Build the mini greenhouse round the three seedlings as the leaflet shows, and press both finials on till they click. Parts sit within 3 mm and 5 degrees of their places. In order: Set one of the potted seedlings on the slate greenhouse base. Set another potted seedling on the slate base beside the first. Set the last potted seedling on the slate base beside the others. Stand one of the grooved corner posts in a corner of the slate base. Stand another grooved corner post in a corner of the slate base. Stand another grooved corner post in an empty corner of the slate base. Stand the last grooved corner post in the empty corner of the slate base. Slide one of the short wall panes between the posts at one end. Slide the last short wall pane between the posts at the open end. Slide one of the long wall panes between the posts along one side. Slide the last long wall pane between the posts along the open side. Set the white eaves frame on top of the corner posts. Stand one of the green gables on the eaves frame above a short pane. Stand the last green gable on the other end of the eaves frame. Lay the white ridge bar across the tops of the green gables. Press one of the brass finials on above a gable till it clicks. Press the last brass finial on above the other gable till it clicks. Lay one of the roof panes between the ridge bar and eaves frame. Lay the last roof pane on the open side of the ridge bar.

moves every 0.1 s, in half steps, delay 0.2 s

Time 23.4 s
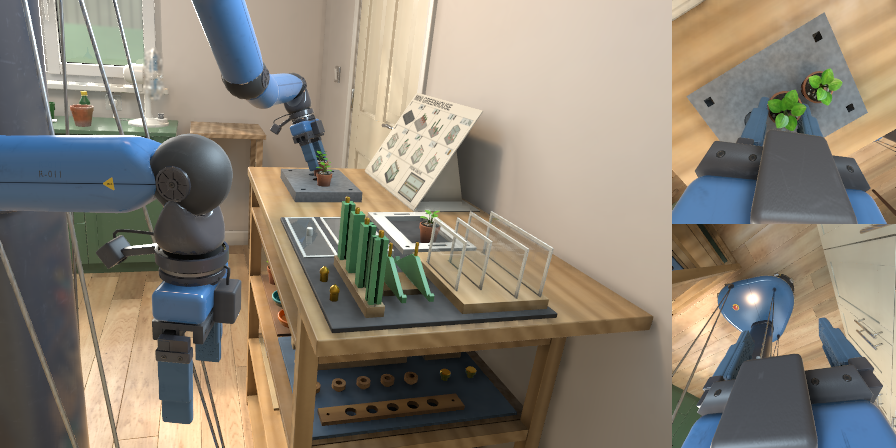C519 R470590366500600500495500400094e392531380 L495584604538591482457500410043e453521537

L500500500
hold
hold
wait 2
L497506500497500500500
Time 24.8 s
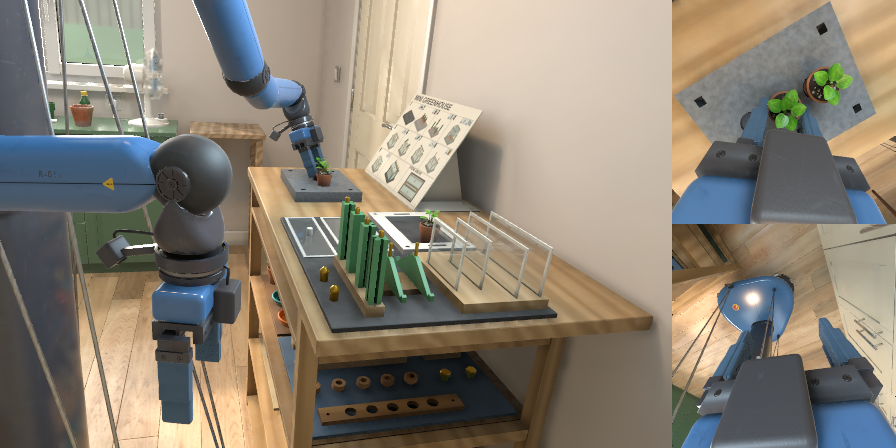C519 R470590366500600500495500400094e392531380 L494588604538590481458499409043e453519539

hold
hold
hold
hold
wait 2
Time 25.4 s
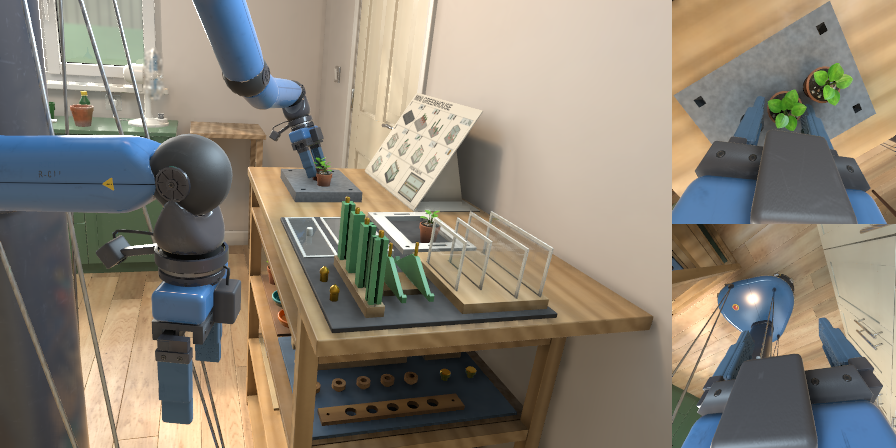C519 R470590366500600500495500400094e392531380 L494588604538590481457499409054e453519539

hold
L497486500
L496472502
L492460503
L489452504
L489448504
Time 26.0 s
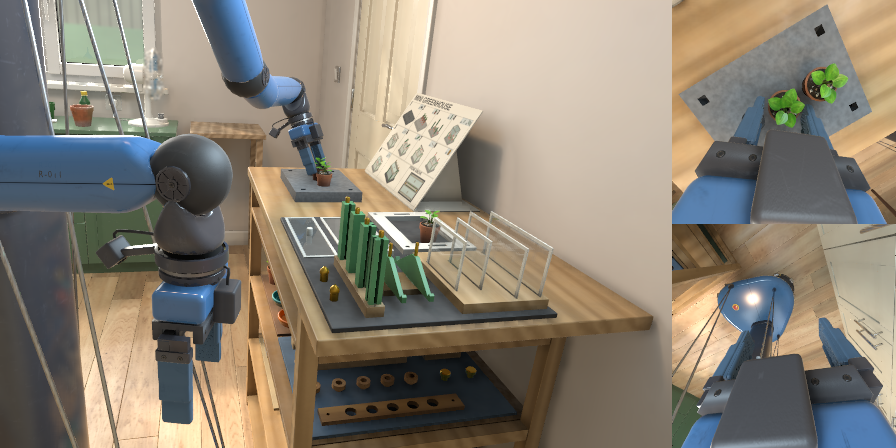C519 R470590366500600500495500400094e392531380 L494584604538590481457499410054e453520538

L492446503499500502503
L496442502
L501442496500498500500
L512456484500496500500
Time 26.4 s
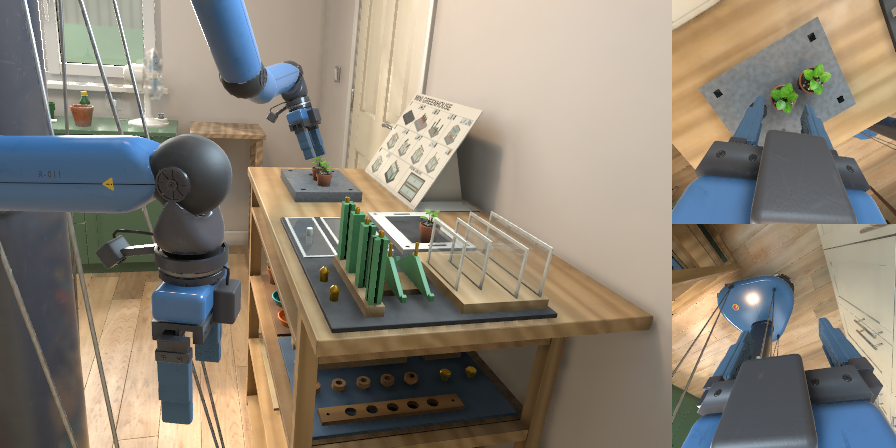C519 R470590366500600500495500400094e392531380 L491573605538591481458499409054e452520538

L521476470500494503500
L532492454502490504500
L543498439503486505500
L552502426502484507500
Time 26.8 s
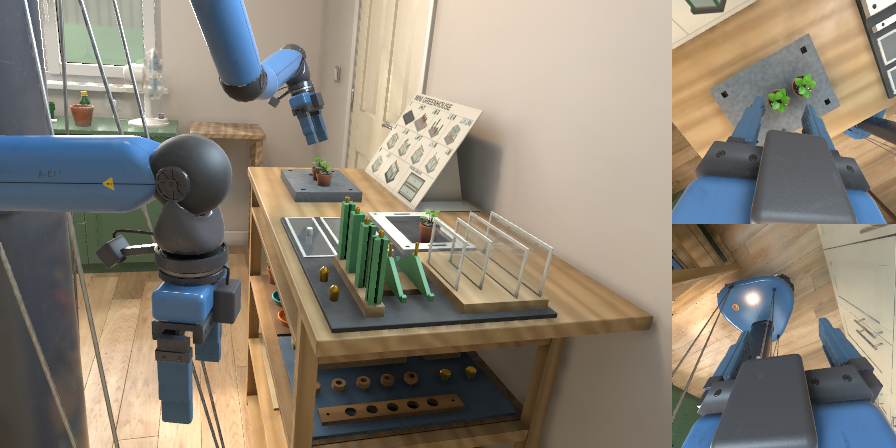C519 R470590366500600500495500400094e392531380 L494565601537591483462499408057e453524532

L557502417502482507500
L559504411502480507500
L559504411501480508500
L560504414501480508500
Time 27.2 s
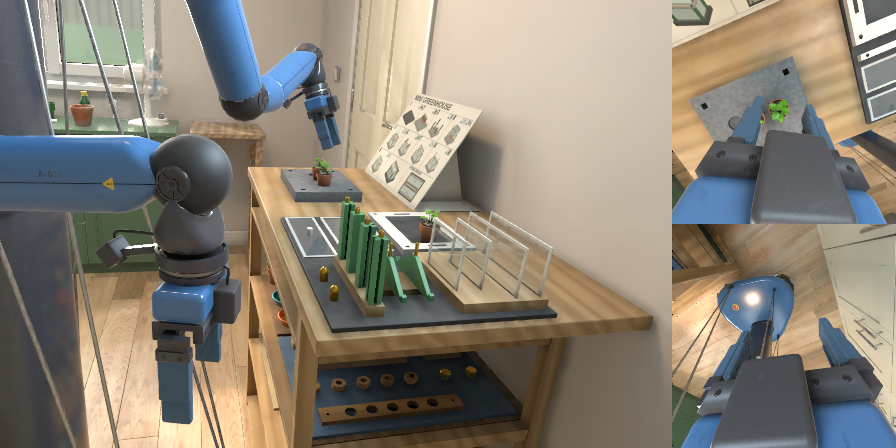C519 R470590366500600500495500400094e392531380 L506565584534594491474500403057e456533516

L560504414501480508500
L558506413501480508500
L558508413501482508500
L558510413499482507500
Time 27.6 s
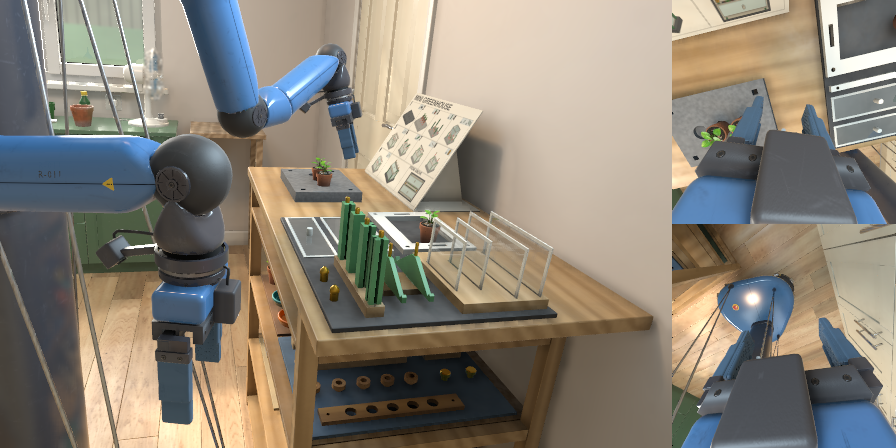C519 R470590366500600500495500400094e392531380 L518566564528596497490500401057e457537504

L558510413499480507500
L560510414498480509500
L558514413498480509500
L558514413498480509500
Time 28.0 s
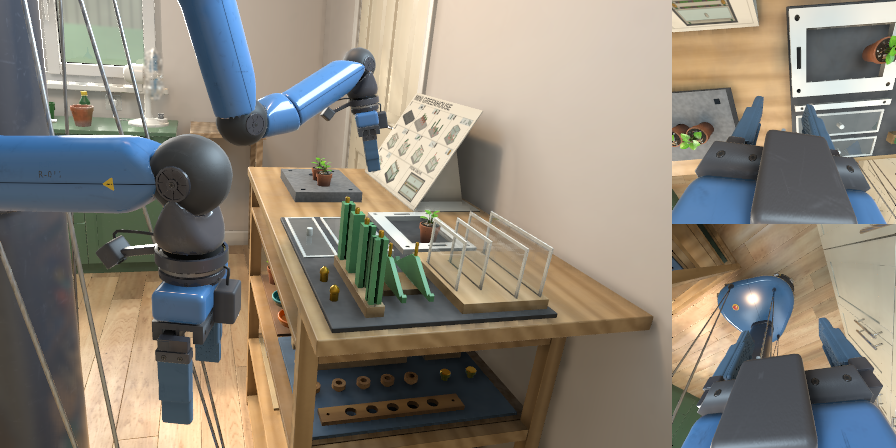C519 R470590366500600500495500400094e392531380 L531568544522598501505500400057e460538496

L558514413498480509500
L558514413498480509500
L557514414498482506500
L550512422498484506500
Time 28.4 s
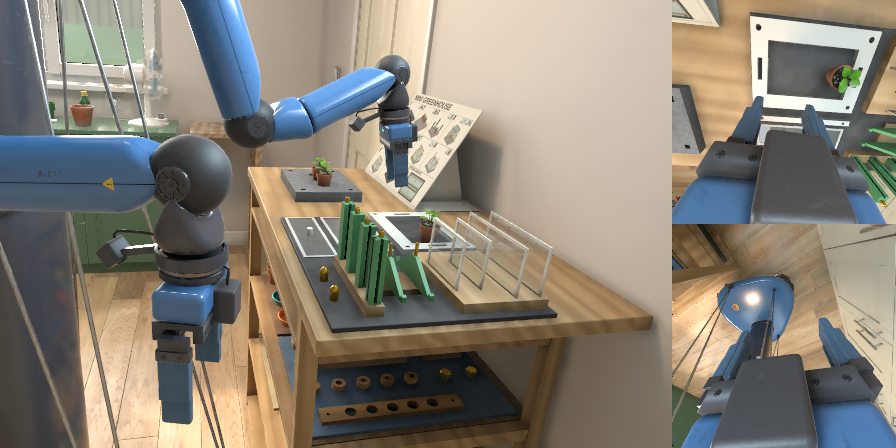C519 R470590366500600500495500400094e392531380 L543571525514599503520500402057e466537491

L541510435498486506500
L530508454497490503500
L519504472499494502500
L509502487499496502500
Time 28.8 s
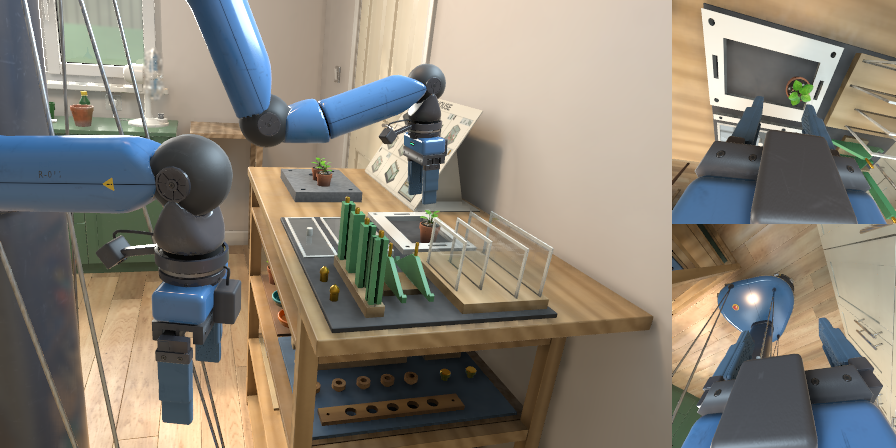C519 R470590366500600500495500400094e392531380 L553574508509600504532500405057e473535488

hold
hold
hold
hold
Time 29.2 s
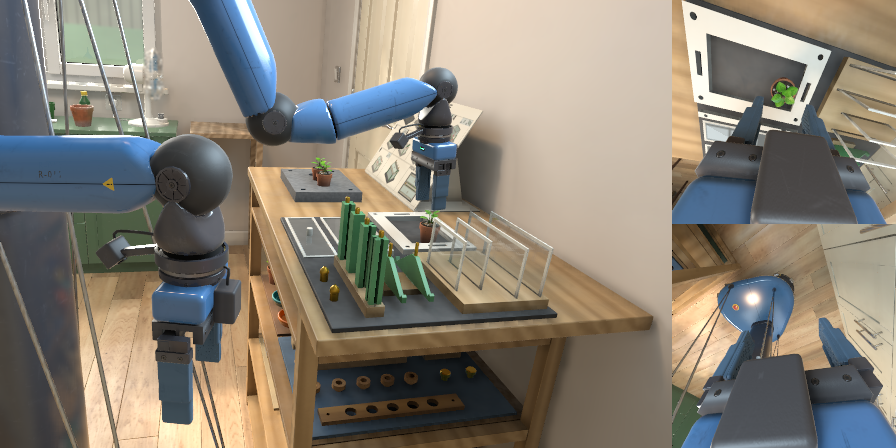C519 R470590366500600500495500400094e392531380 L555575506508600503534500406057e474535488

hold
hold
L499508502
L497518503
L500530503
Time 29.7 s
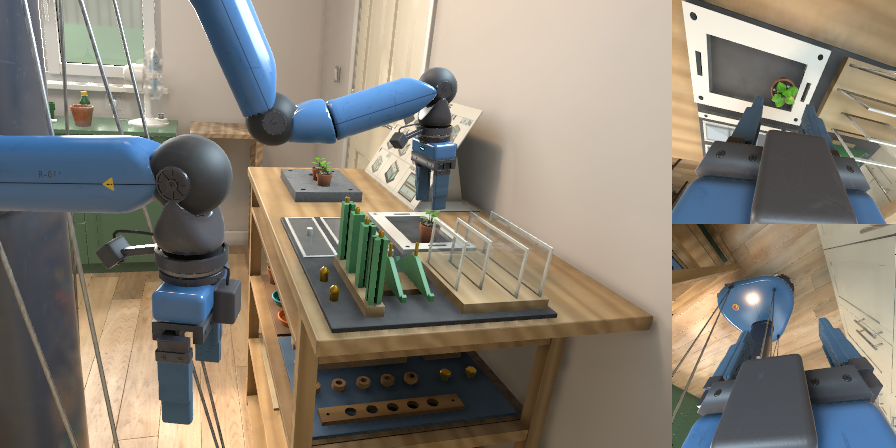C519 R470590366500600500495500400094e392531380 L555575506508600503534500406057e474535488

L502538501
L502544501
L502542501
L500534500
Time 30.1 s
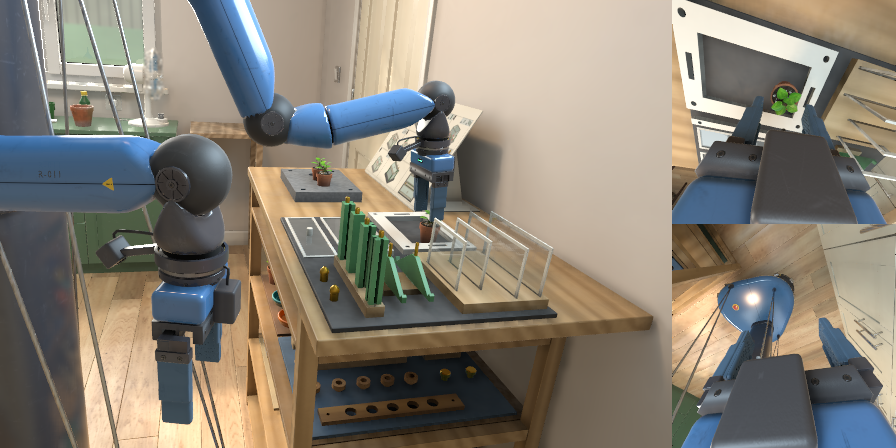C519 R470590366500600500495500400094e392531380 L555584506508600503534500406057e473535488

L500522500
L500510500
hold
hold
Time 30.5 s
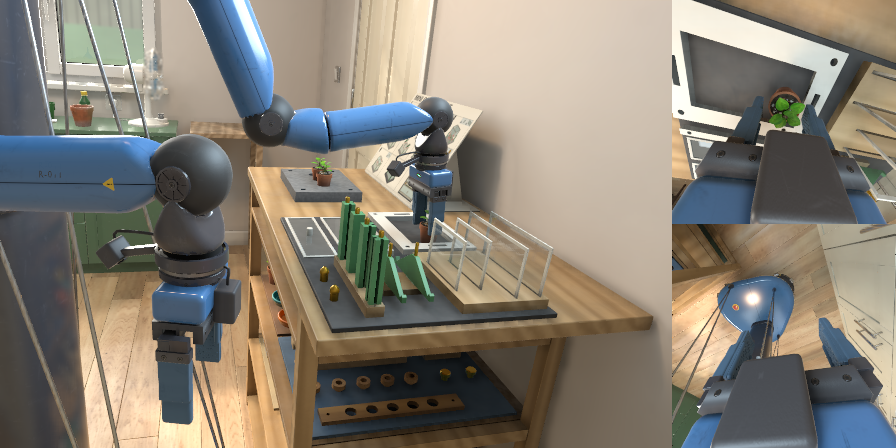C519 R470590366500600500495500400094e392531380 L555589506508600503534500406057e473535488

L500500500500500500484
hold
hold
hold
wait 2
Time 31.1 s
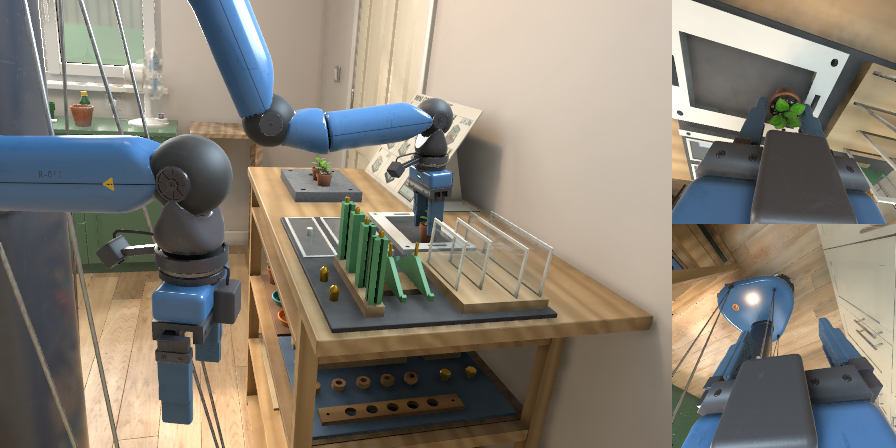C519 R470590366500600500495500400094e392531380 L555589506508600503534500406043e473535488

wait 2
L498486499
L498472499
L500454500
L500440503
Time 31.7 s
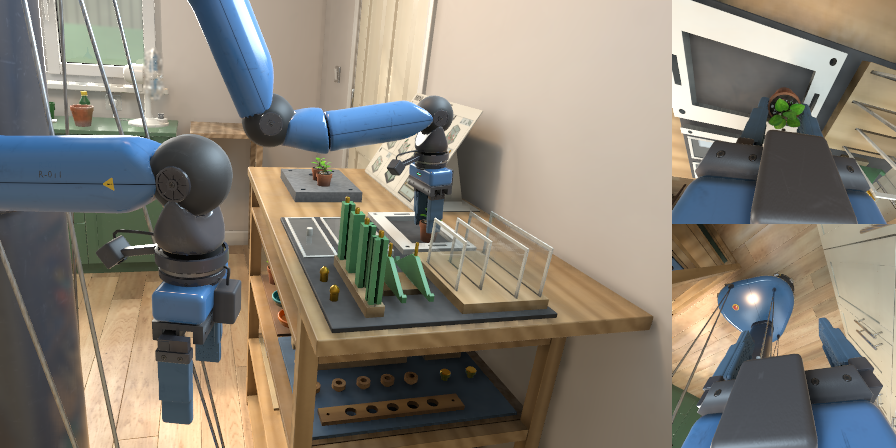C519 R470590366500600500495500400094e392531380 L555586506508600503534500406043e473535488

L499438510500498500500
L500444521500496500500
L501462538499492502500
L499480555499488502500
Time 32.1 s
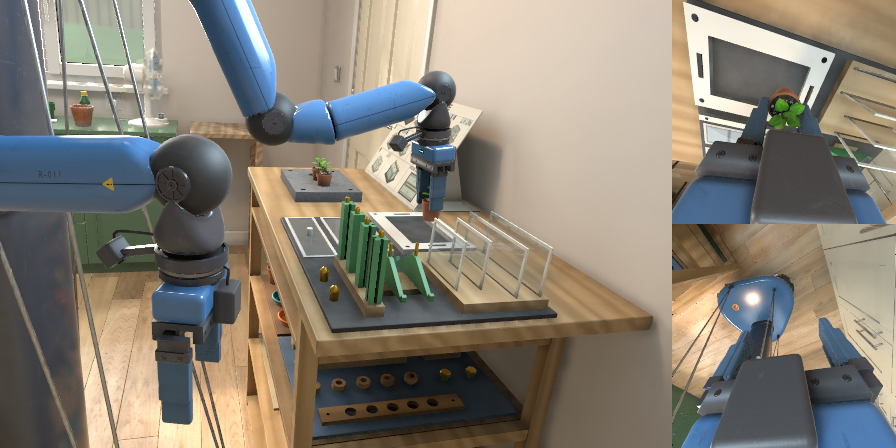C519 R470590366500600500495500400094e392531380 L555573508509600503535500406043e475534489

L498488575500484500500
L495488591500482500500
L492488600500480500500
L491488604501478498500
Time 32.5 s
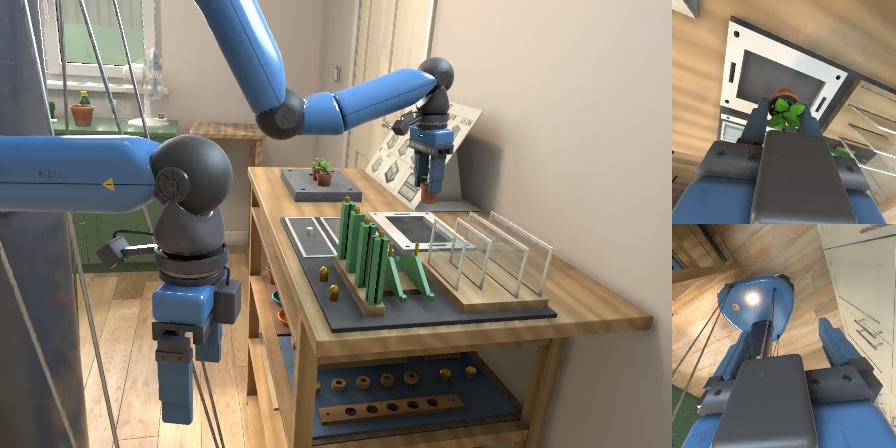C519 R470590366500600500495500400094e392531380 L555570524508600503546499411043e478532495

L488486604501478498500
L485486602502478501500
L481488600502476501500
L475488601500476500500
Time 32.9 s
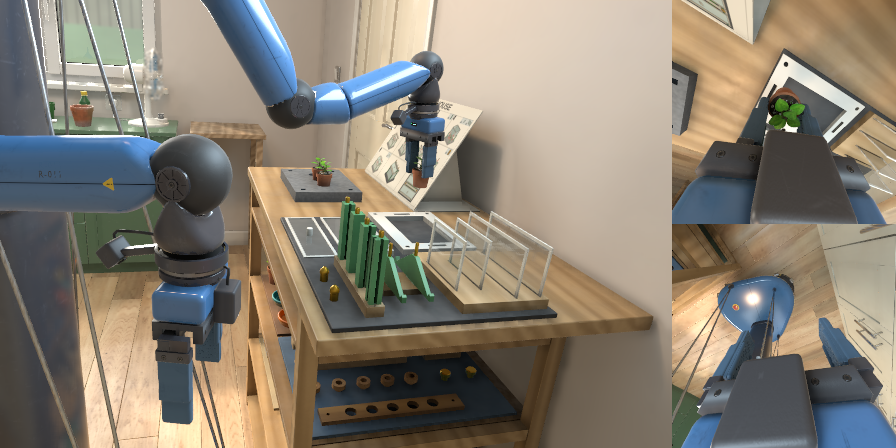C519 R470590366500600500495500400094e392531380 L553567547507600505560500420043e482527505

L468488600501476498500
L462488597501476498500
L450490590500476500500
L440492586502474501500
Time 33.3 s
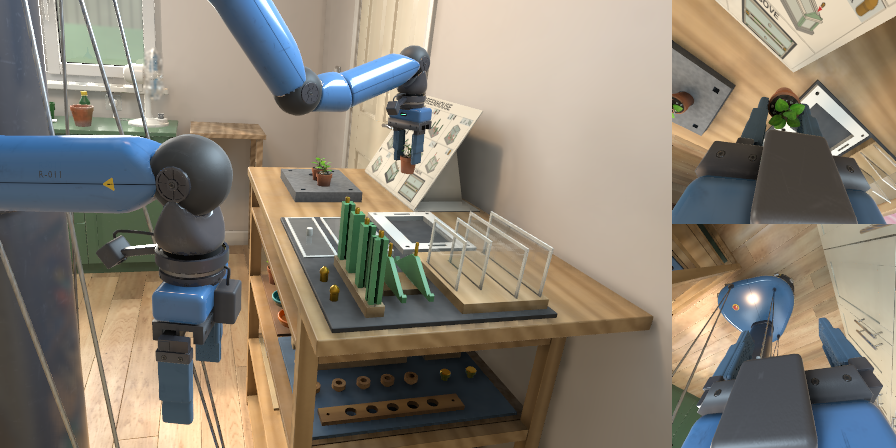C519 R470590366500600500495500400094e392531380 L547565569506600506574499432043e483522516

L433496579502474501500
L425500573500476500500
L419504568500478500500
L418504563503478500500
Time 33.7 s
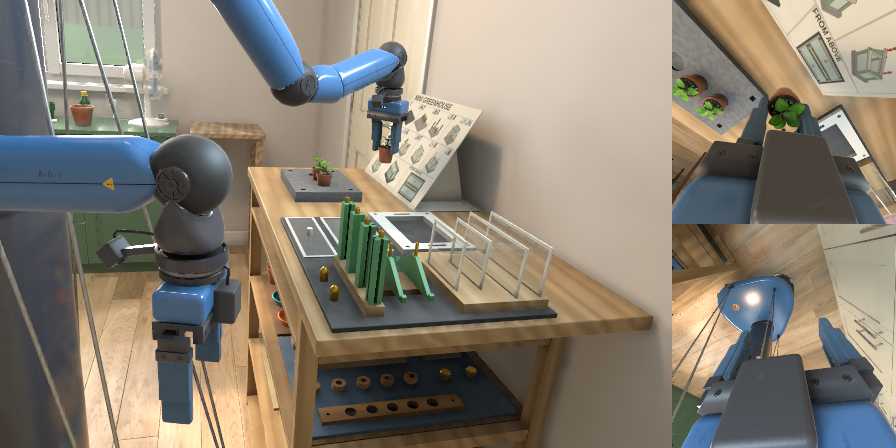C519 R470590366500600500495500400094e392531380 L533564588505600507585499448043e478520525

L415504561503476500500
L413506557500476500500
L410508554500478500500
L413508551500478500500
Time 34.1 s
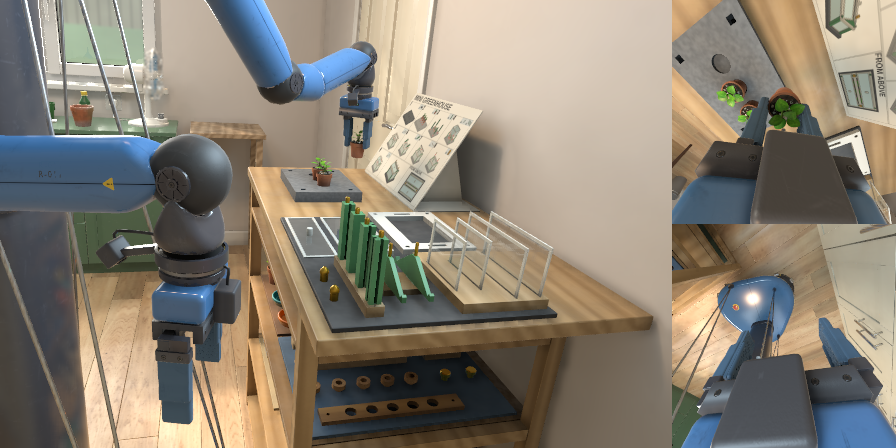C519 R470590366500600500495500400094e392531380 L514566602504600508593499464043e470520530

L421508545500480500500
L430508537502484501500
L446516528502488501500
L464526519500492500500
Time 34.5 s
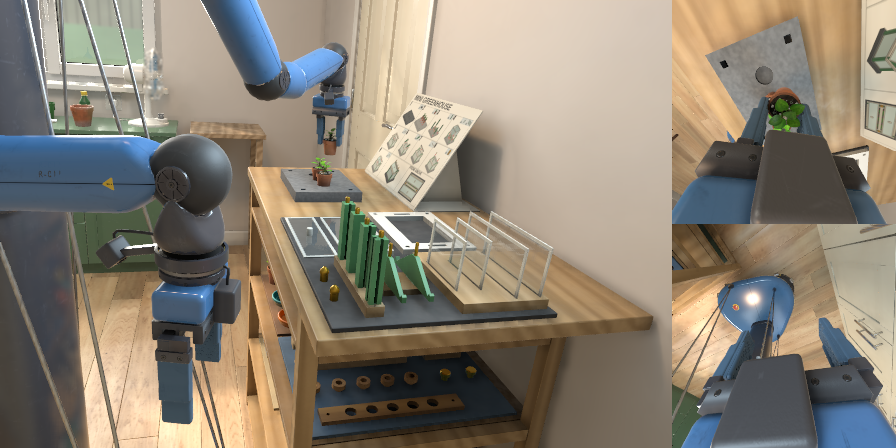C519 R470590366500600500495500400094e392531380 L497568612503600508598499478043e463520535

L481542510
L490554505502498501500
L497548500
L500534500
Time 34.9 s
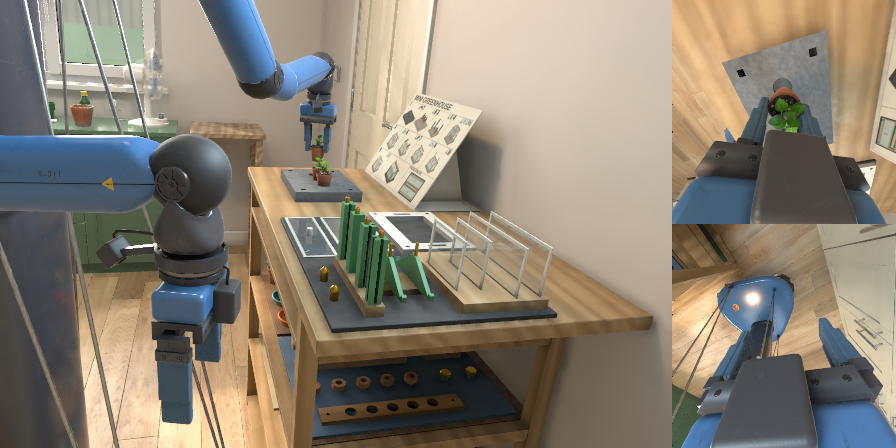C519 R470590366500600500495500400094e392531380 L491577615502600508598500482043e461520536

L500518500500500500500
L500506500
L501502498
hold
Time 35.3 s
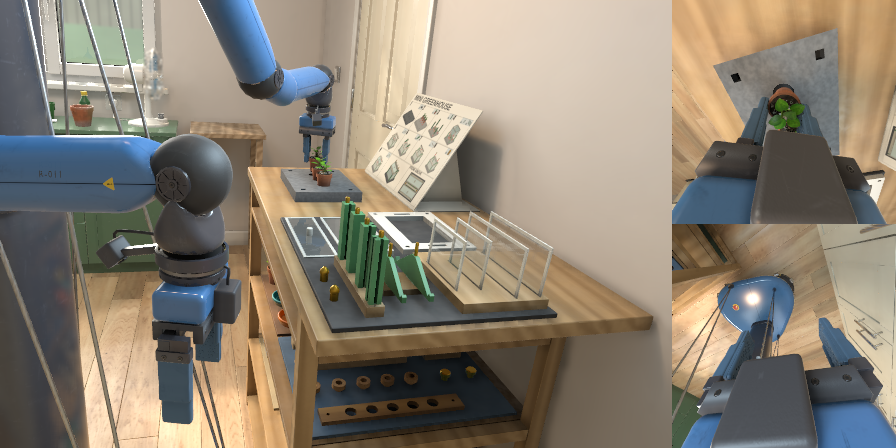C519 R470590366500600500495500400094e392531380 L491582615502600509598500482043e461520536

L500500500
hold
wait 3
L498506499
L497514500500500497500
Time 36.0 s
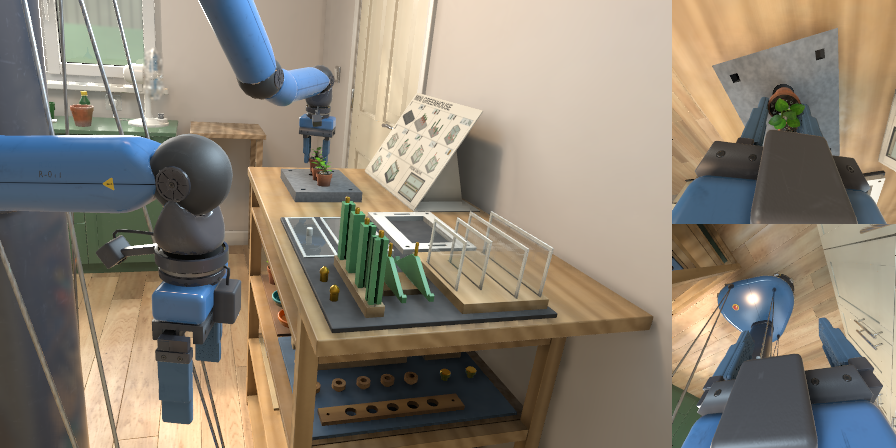C519 R470590366500600500495500400094e392531380 L491582615502600509598500482043e461520536

L497518500
L499516502
L500508500
hold
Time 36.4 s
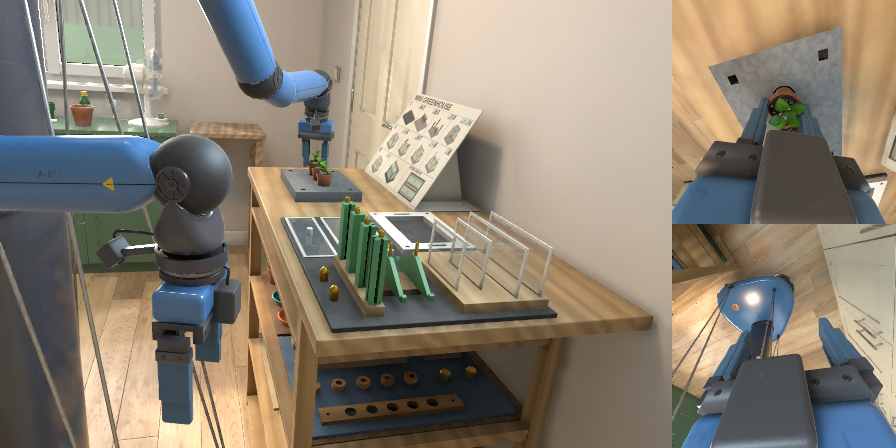C519 R470590366500600500495500400094e392531380 L491586615503600508598499482043e461519536

hold
hold
L500500500500500500511
hold
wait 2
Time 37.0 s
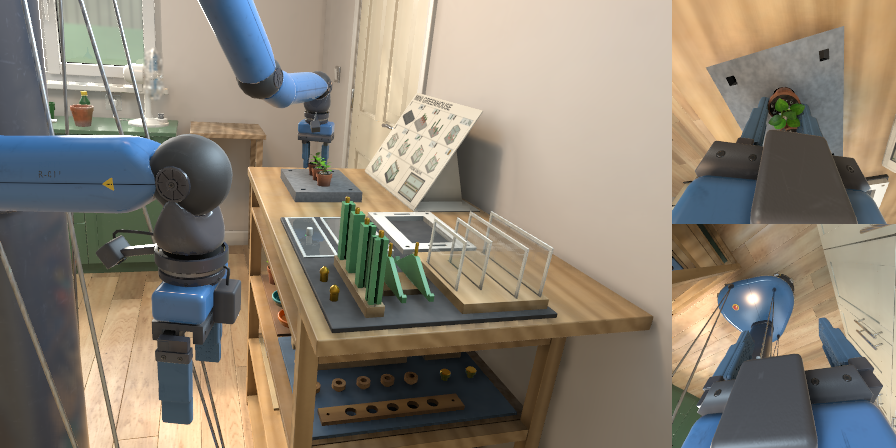C519 R470590366500600500495500400094e392531380 L491586615503600508598499482043e461519536

hold
hold
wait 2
L498486499
L498472499
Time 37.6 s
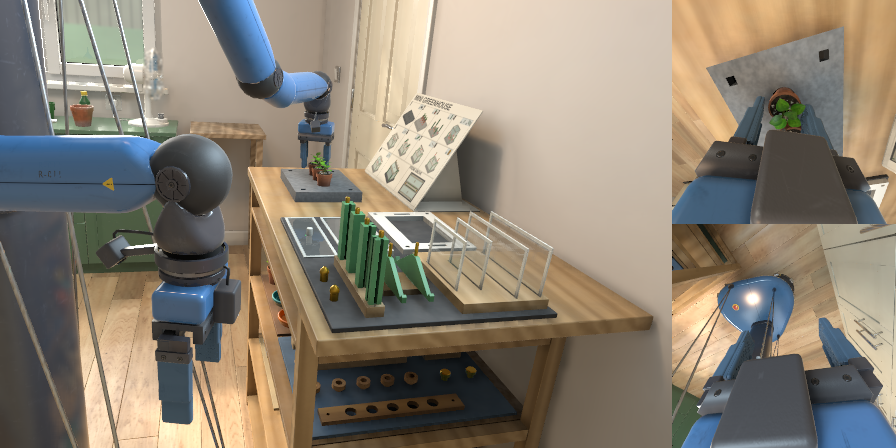C519 R470590366500600500495500400094e392531380 L491586615503600508598499482054e461519536

L498458499
L500450497
L500442497
L501440496500500500482
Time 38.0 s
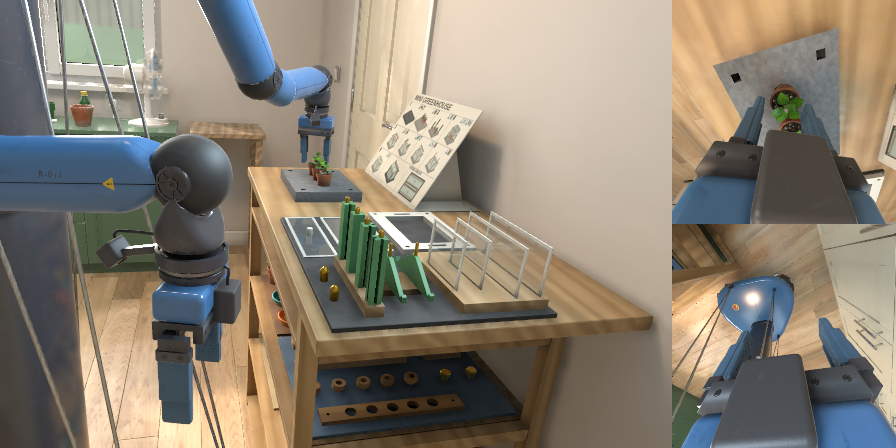C519 R470590366500600500495500400094e392531380 L491579615503600509598499482054e460520535

L504440490500502500500
L507446480500504500500
L512466462503508500500
L519486445503512500500
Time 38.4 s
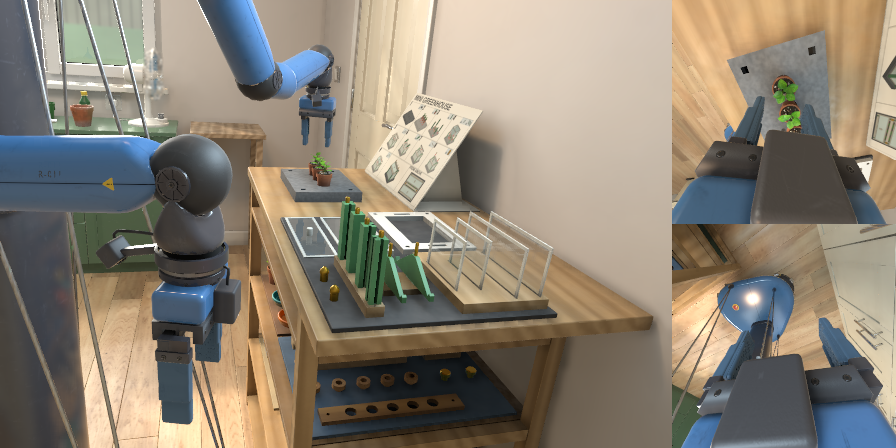C519 R470590366500600500495500400094e392531380 L491566613503600509598499481054e461521534

L526496425503518500500
L530496409503522500500
L531496402504522498500
L532496397504522498500
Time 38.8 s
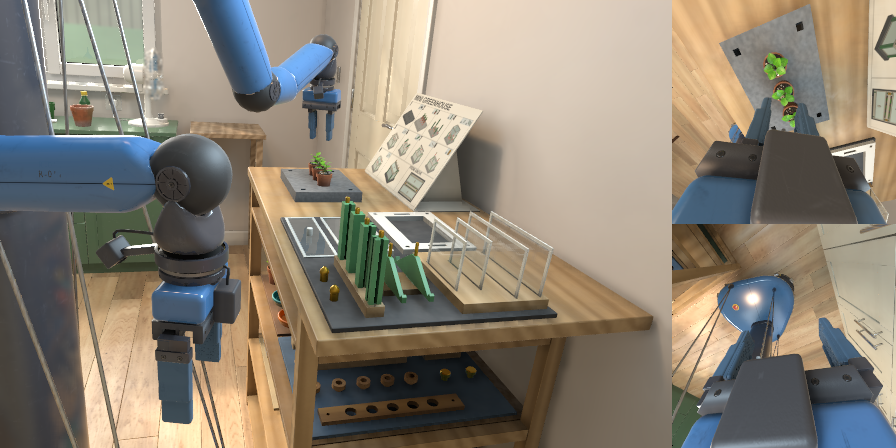C519 R470590366500600500495500400094e392531380 L496563599505599511596499470036e460529522

L532496397504524498500
L532496397504524498500
L530496396504522498500
L527496396504522498500
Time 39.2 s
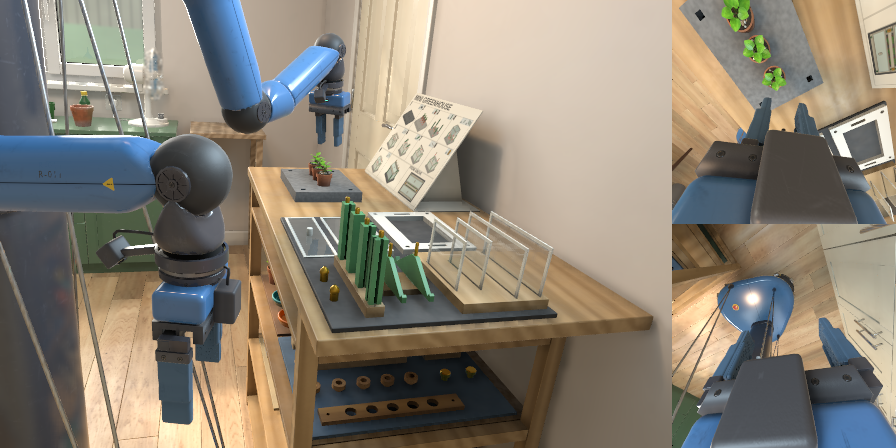C519 R470590366500600500495500400094e392531380 L502562577508599514589499454036e457537506

L526496395503524497500
L524496394503524497500
L522496394504524495500
L519494394504524495500
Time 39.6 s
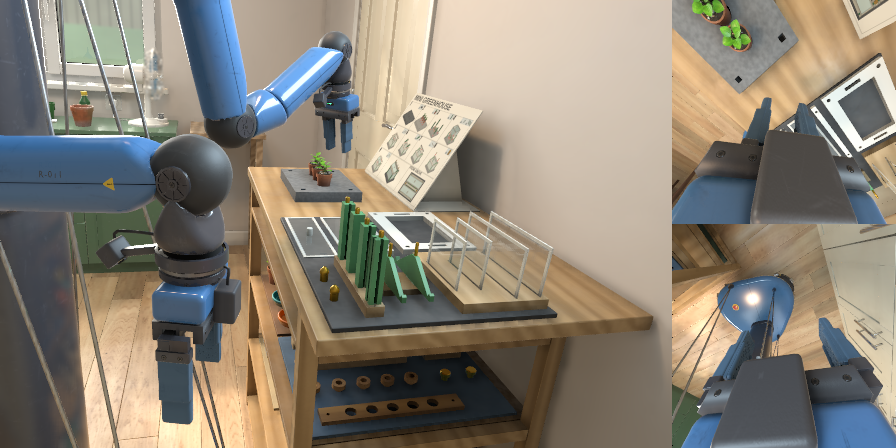C519 R470590366500600500495500400094e392531380 L508560553512598516579500439036e451541492

L517496393503524497500
L513498391501524496500
L510498392501524496500
L509498390501524496500
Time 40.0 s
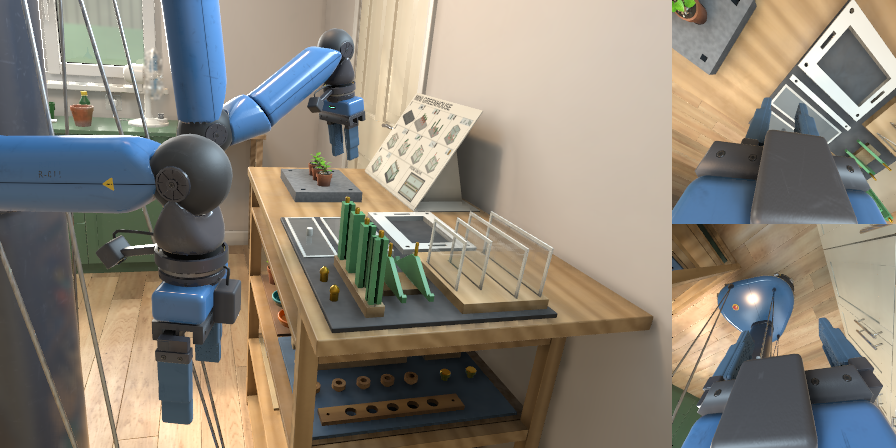C519 R470590366500600500495500400094e392531380 L511559530518597516567500426036e441542481

L507498392502524494500
L506500391502524494500
L504500389501522496500
L504500389501524496500
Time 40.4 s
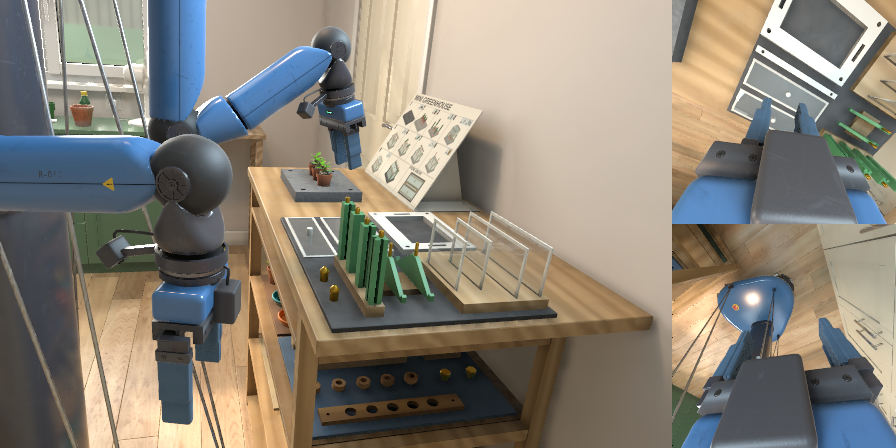C519 R470590366500600500495500400094e392531380 L512559506524596515553500415036e429542478

L503500391501524496500
L502500392500522494500
L502502403500520494500
L502504419500518497500
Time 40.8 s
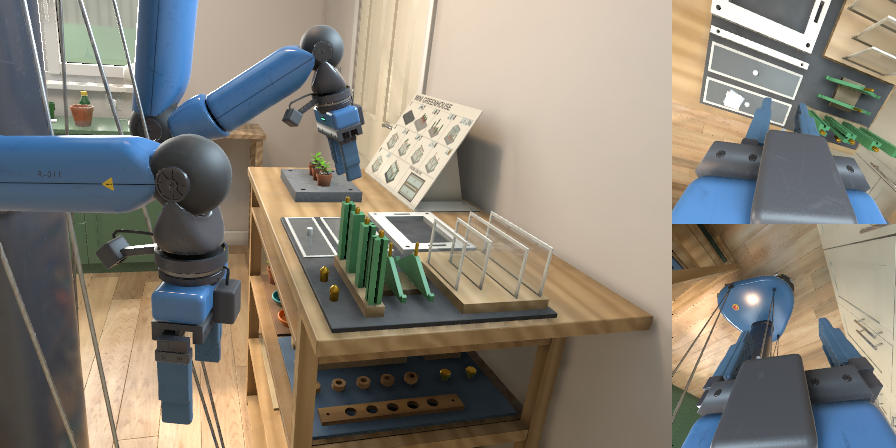C519 R470590366500600500495500400094e392531380 L511558482529595512537501407036e424541483

L501510445498512499500
L502514467498506499500
L500510484498504499500
hold
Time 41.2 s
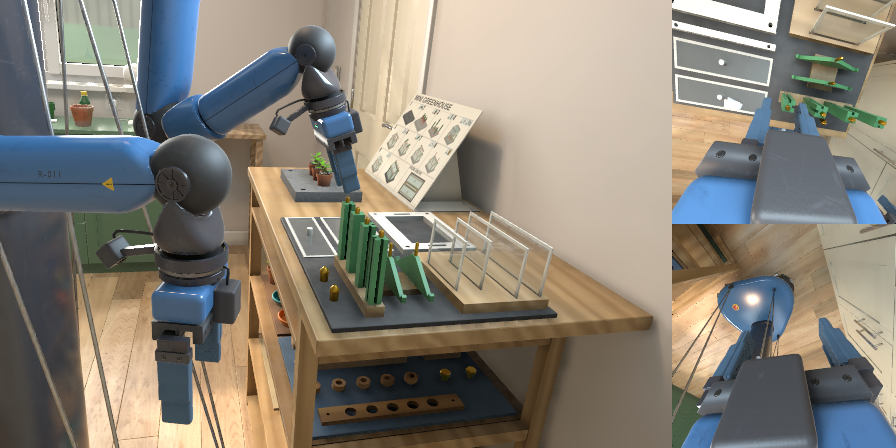C519 R470590366500600500495500400094e392531380 L511560467533594509527500404036e424541486

L500500500500500500500
hold
hold
hold
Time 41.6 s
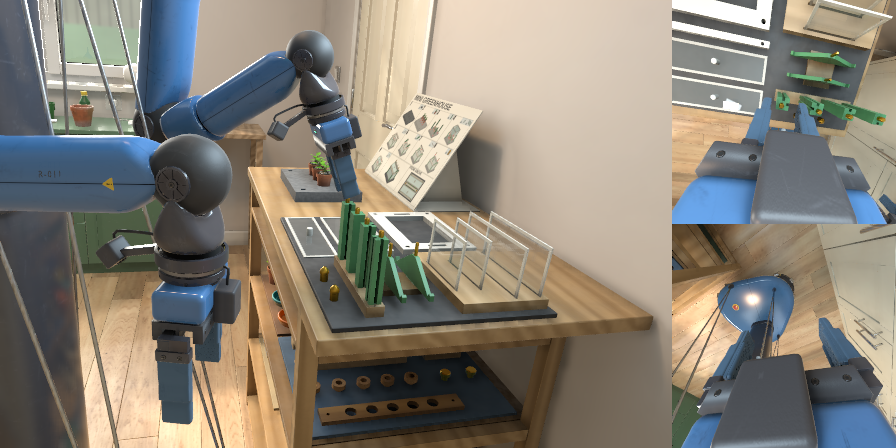C519 R470590366500600500495500400094e392531380 L511561466533594509526500403036e424541486

hold
L503510503
L507522504500498500500
L507534504
L506540502
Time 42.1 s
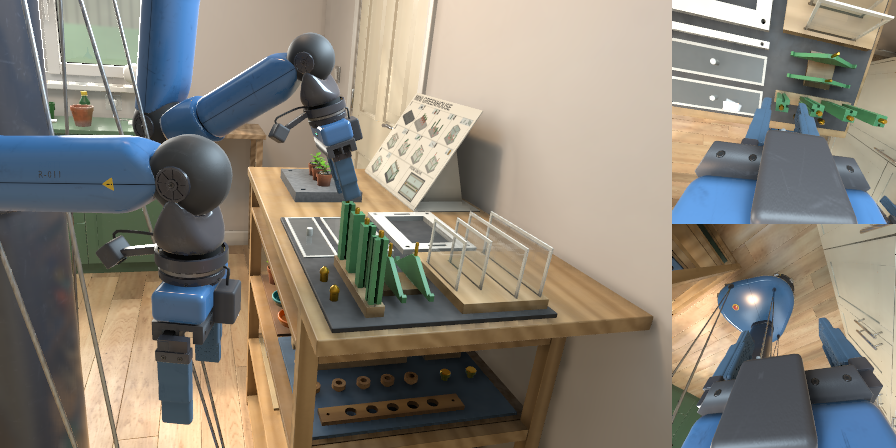C519 R470590366500600500495500400094e392531380 L512563466533594509526500403036e424541486

L506536502
L504524501
L503512500
hold
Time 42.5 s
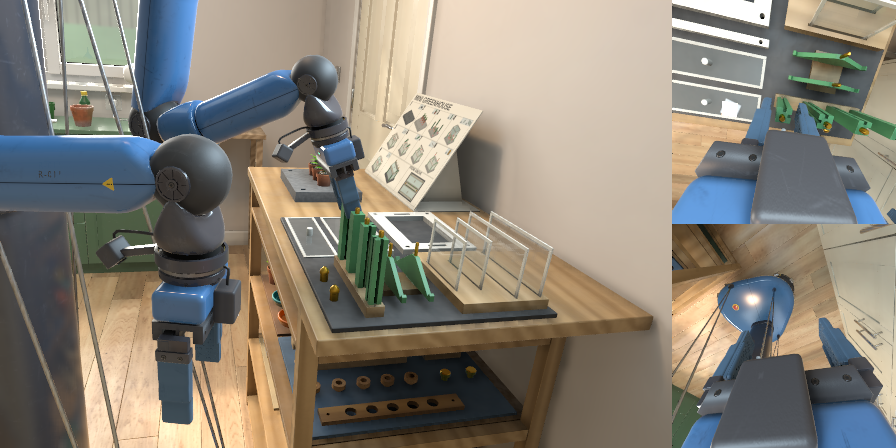C519 R470590366500600500495500400094e392531380 L513571466533594509526500404036e422540486

hold
L500500500500500500464
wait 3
L500498500
hold
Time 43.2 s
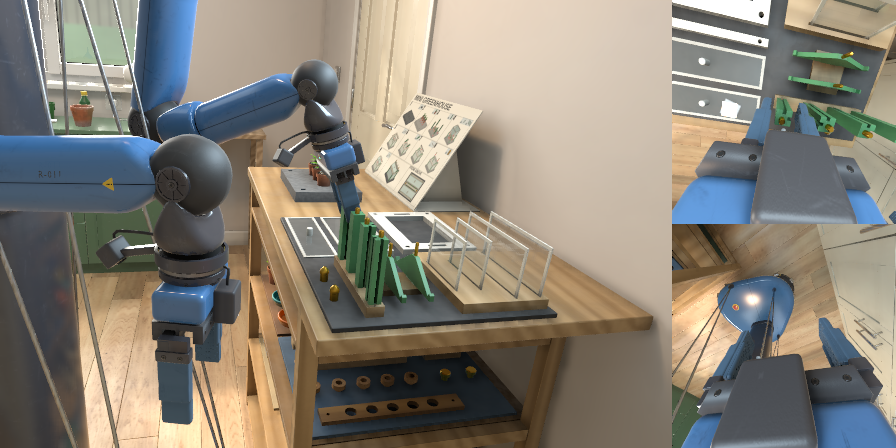C519 R470590366500600500495500400094e392531380 L513571466533594509526500404029e422540486

hold
hold
L500486500
L500472500
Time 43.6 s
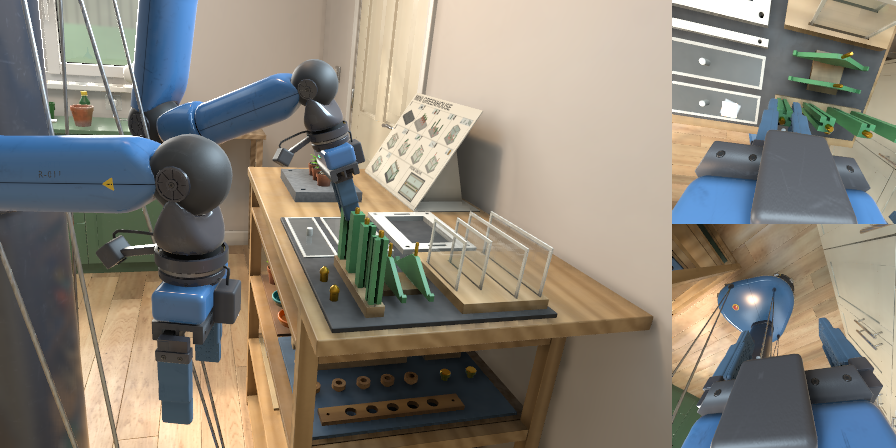C519 R470590366500600500495500400094e392531380 L513571466533594509526500404019e422540486

L500456500
L502444501503500497500
L502436510502500494500
L504436520501500493500
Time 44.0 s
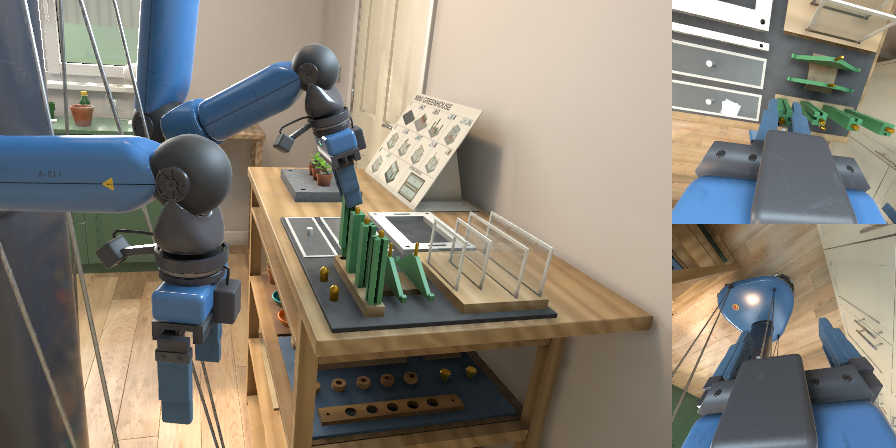C519 R470590366500600500495500400094e392531380 L513562467534593510526500404019e425541485

L504454538501500493500
L504476556502500494500
L506484578502500494500
L507486594502500494500
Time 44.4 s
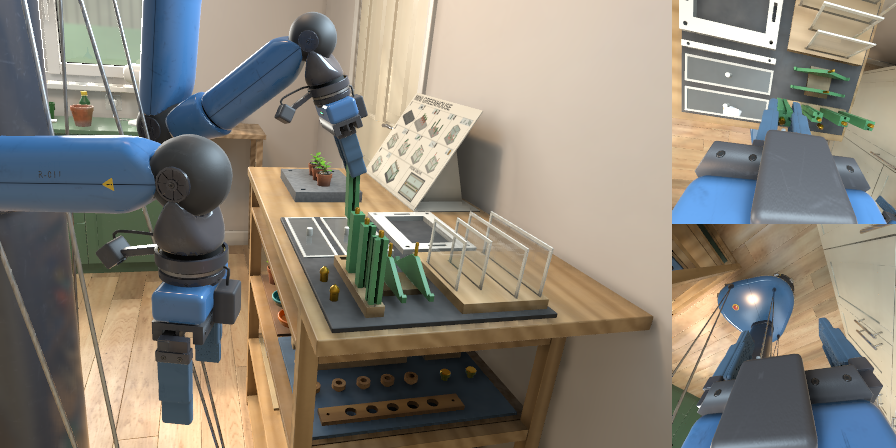C519 R470590366500600500495500400094e392531380 L514552474539592510526500403019e426541483

L507486604502500494500
L507486607504500495500
L506486609504498495500
L503486609502498494500
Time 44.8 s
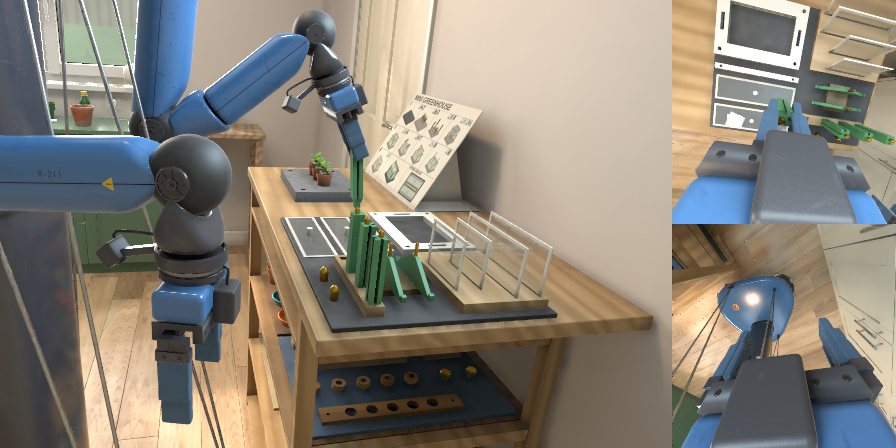C519 R470590366500600500495500400094e392531380 L516549496543590511525499403019e427541478

L500486609502500494500
L497486609504500495500
L494486609503500497500
L493488608503500497500
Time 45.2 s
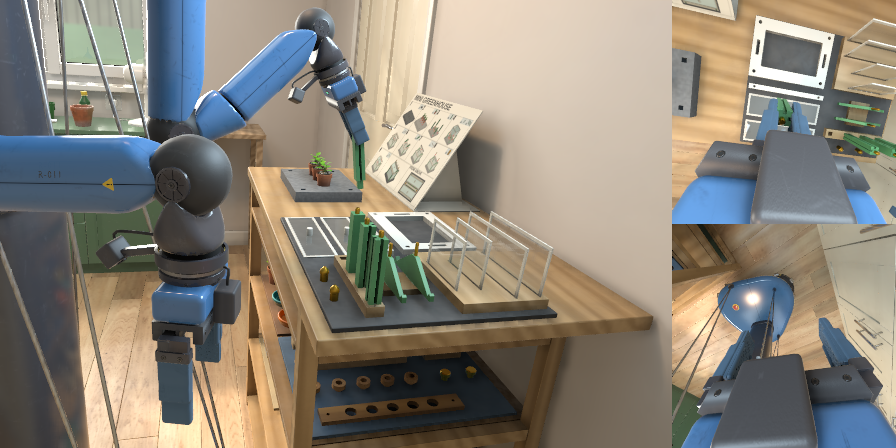C519 R470590366500600500495500400094e392531380 L517546520546588512526500403019e436542478

L490488608
L484490606501498498500
L477490605
L470492604
